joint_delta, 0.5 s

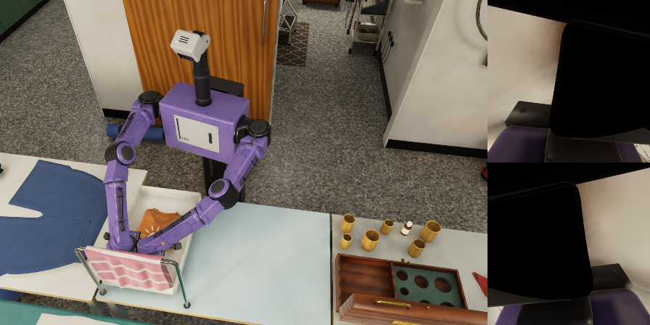R joints 90 -3 33 43 2 -107 -42, 506 -109 834, -54 -12 -83, 81 19 -55, 7. L joints 81 0 64 45 -18 -103 -7, 480 -3 833, -54 -13 -83, -81 -19 55, 8. Torso joints 786. Base. Camera 1107 586 2215, -63 -24 -73, -37 93 1

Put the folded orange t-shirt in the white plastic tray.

R499503498513512484512499 L494502501507518490507499 B500500500
